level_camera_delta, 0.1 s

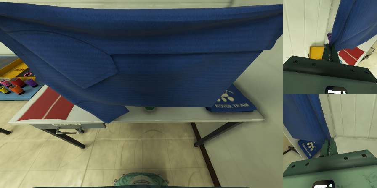R 310 24 243, -1 55 83, -1 -83 55, 4. L -315 23 237, -1 55 83, 2 83 -55, 5. Base. Head 0 49. Camera 1301, 0 75 66, 100 0 0

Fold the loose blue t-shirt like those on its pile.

R500502521500500500498 L500502521500500500499 B500500500 E500500
